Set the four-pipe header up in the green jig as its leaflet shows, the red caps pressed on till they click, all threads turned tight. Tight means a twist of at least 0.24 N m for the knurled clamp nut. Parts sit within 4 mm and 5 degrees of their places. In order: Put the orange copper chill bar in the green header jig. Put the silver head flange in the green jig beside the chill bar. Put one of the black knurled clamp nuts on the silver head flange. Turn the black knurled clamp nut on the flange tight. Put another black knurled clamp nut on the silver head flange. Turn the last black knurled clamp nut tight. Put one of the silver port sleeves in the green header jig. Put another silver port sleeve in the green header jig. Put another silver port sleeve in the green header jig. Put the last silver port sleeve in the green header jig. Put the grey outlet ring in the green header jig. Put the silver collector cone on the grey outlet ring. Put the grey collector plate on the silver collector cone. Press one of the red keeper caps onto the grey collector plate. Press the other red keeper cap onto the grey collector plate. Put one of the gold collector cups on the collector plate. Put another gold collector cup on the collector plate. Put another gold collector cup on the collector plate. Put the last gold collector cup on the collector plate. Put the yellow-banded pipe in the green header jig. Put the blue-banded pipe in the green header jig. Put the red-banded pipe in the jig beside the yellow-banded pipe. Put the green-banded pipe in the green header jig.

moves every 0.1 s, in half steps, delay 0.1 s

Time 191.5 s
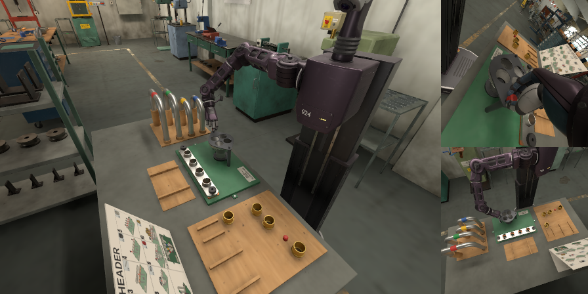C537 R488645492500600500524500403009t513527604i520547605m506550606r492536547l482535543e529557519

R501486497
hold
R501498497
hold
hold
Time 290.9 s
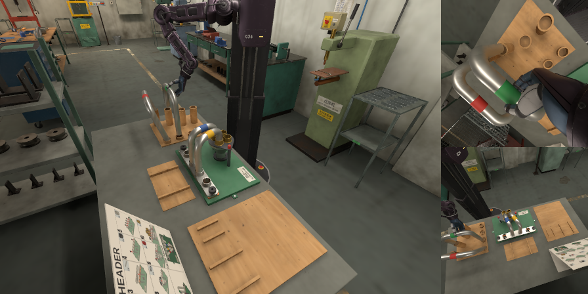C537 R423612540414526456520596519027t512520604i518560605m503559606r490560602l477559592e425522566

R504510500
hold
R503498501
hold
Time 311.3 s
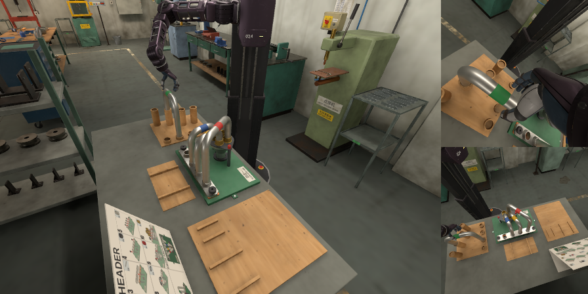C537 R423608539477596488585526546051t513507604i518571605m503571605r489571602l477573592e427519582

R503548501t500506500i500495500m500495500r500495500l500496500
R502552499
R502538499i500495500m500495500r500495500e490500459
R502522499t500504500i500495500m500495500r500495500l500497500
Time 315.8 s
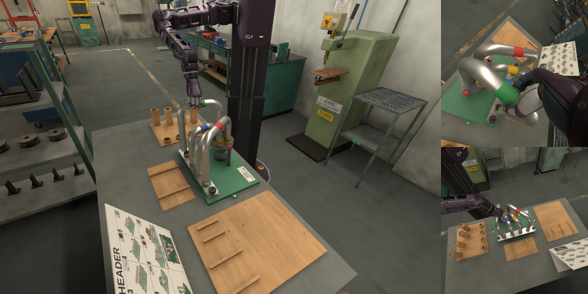C537 R471604475494597525526526407028t513519605i518560605m503559605r490559602l477556592e431527534

hold
hold
hold
hold
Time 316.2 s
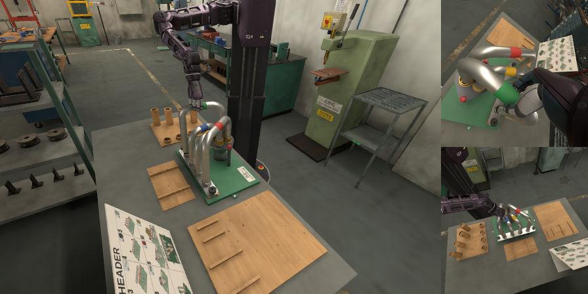C537 R472604475495597526524526406028t513519605i518560605m503559605r490559602l477557592e431527533

hold
R505494504
R503494505
hold
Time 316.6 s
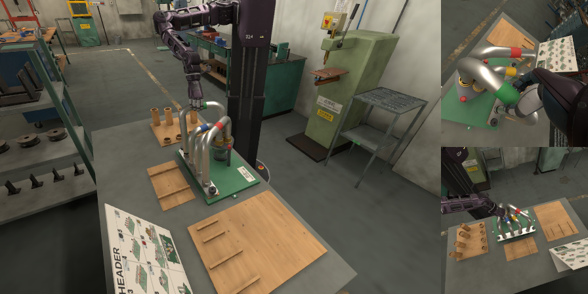C537 R472604475495597526524526407028t513519605i518560605m503559605r490559602l477557592e431527534

hold
hold
R508502502501500502500
R511508502
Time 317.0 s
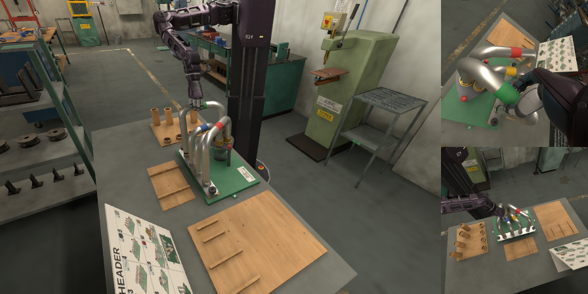C537 R472604475495597526524526407028t513519605i518560605m503559605r490559602l477557592e431527533

R511512502
R507508500
R504506502
R502506503
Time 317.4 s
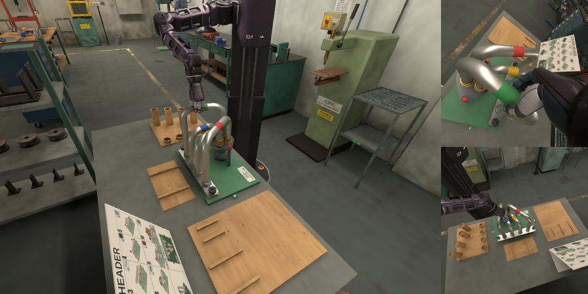C537 R473607475494596526524527407028t513519605i518560605m503559605r490559602l477557592e432528532

hold
hold
hold
R504508502
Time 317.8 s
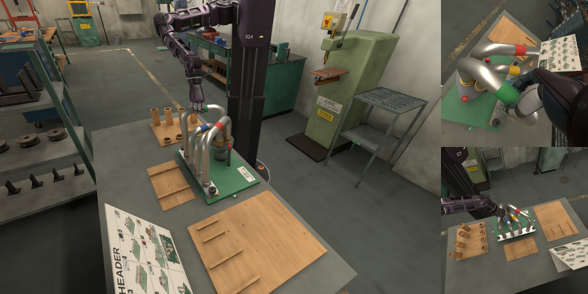C537 R473608475494596526524527407028t513519605i518560605m503559605r490559602l477557592e432529532

R504522502
R504530502
R503528501t499517496i500490498m500494499r500497499l500499500
R503518501t500506499i500497500m500498500r500499500
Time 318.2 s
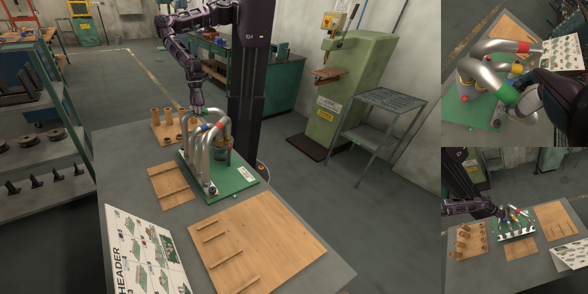C537 R473614475494596526524527407028t513519605i518560605m503559606r489560602l477557592e433531531

R504508502t500499500i500501500m500501500r500501500l500501500
R502500503t500497500i500503500m500503500r500503500l500504500
Rt500496500i500505500m500505500r500506500l500505500
Rt500489499i500512499m500511499r500511500l500513500
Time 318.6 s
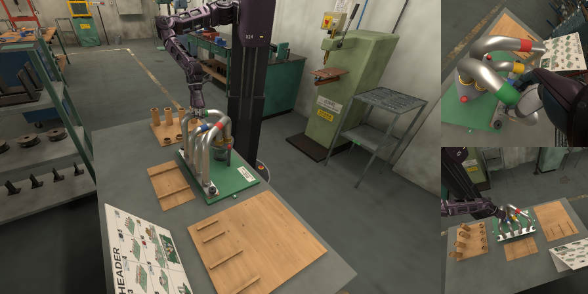C537 R473615475494596526524527407034t513516605i518563606m503562606r489563602l477560592e433532530

R501492502t500491499i500509499m500508499r500508500
R503456501t500495500i500505500
R505420504m500501500l500504500
R515408519l500502500
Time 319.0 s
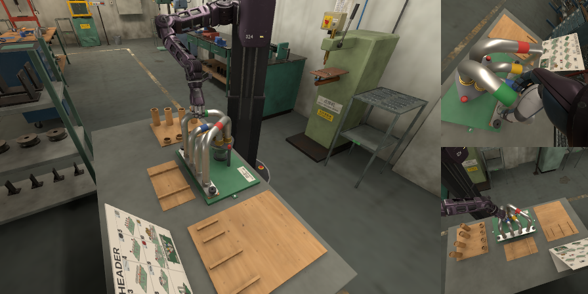C537 R473608475494596526524526407051t513508604i518571605m503570605r489570602l477571592e432529532

R526418538i500499500
R534426550
R533432545
R524456530
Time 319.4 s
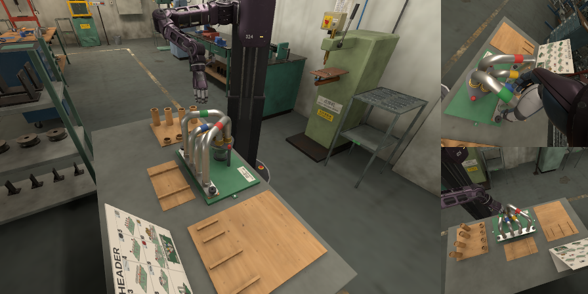C537 R478593483494597525524526406050t513508605i518570605m503570605r489570602l477572592e429524539

hold
R504498502
hold
hold
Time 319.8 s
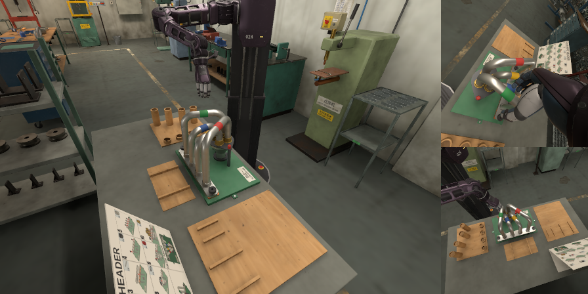C537 R480591485494596526524527407050t513508605i518570605m503570605r489570602l477572592e429523539

hold
hold
hold
hold
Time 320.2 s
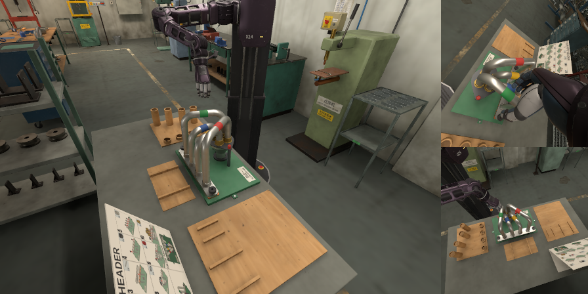C537 R480591485494596526524527407050t513508605i518570605m503570605r489570602l477572592e429523539

hold
hold
hold
hold
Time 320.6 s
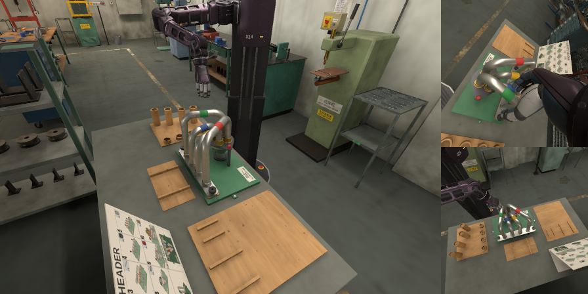C537 R480591485494596526524527407050t513508605i518570605m503570605r489570602l477572592e429523539

done
